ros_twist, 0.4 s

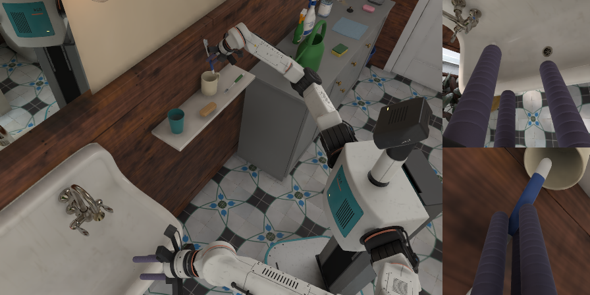R 486 -781 1192, 41 -44 -80, -58 55 -60, 15. L 808 163 1270, 79 -29 -53, -56 -70 -45, 46. Camera 699 531 2243, -13 -60 -79, -99 16 5

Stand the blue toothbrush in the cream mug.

right_twist: {linear: {x: 0.031, y: -0.003, z: 0.008}, angular: {x: 0.04, y: -0.24, z: -0.18}}
right_gripper: {position: 0.000}
left_twist: {linear: {x: 0.000, y: 0.000, z: 0.000}, angular: {x: 0.00, y: 0.00, z: 0.00}}
left_gripper: {position: 0.046}
